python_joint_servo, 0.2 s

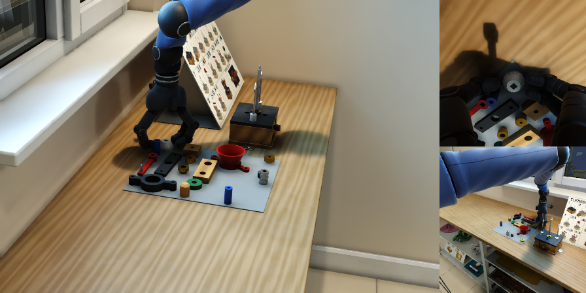R joints 97 11 -127 66 -60 20 -82, 949 -82 12, 0 0 -100, -65 -76 0, 47, tips 0 -35 159, 15 34 160, -15 34 160. Torso joints 642. Base. Camera 261 1483 814, 29 -86 -42, -94 -35 6
arm.servo_j([1.701, 0.197, -2.215, 1.145, -1.039, 0.357, -1.423])
arm.gripper.move(0.047)
arm.move_thumb(0.000, -0.035, 0.159)
arm.move_index(0.015, 0.034, 0.160)
arm.move_middle(-0.015, 0.034, 0.160)
torso.move(0.642)
base.move(0.000, 0.000, 0.000)

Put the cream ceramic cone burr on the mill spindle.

arm.servo_j([1.698, 0.198, -2.215, 1.146, -1.035, 0.354, -1.422])
